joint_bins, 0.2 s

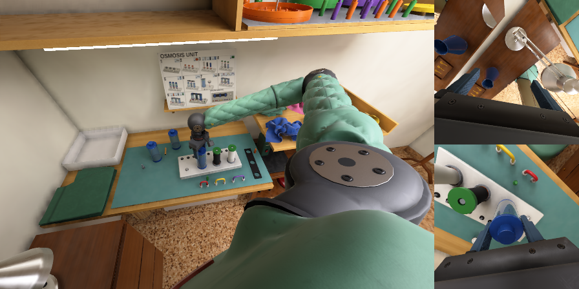R joints 70 69 -96 119 -109 72 -143, 599 -381 163, 0 0 -100, -27 96 0, 59. L joints 26 106 -20 134 105 -85 37, 470 495 514, 0 0 -100, 0 -100 0, 110. Torso joints 914. Base. Head -43 46. Camera 118 -54 834, 50 -47 -73, -68 -73 0

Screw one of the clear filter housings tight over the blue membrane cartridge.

124 128 132 128 127 128 189 117 128 128 128 128 128 128 128 255 129 128 128 128 128 128
